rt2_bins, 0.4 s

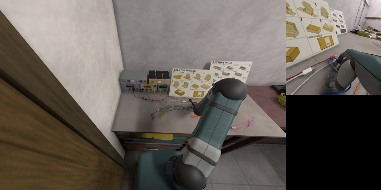R 578 -271 14, 53 21 -82, 37 -93 -1, 13, tips 17 27 106, 17 67 108, 7 43 74. Base. Camera 20 176 757, 68 3 -74, 4 -100 0

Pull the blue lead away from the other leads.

0 128 128 128 128 128 128 240 129 132 128 128 124 128 128 128 128 128 128 128
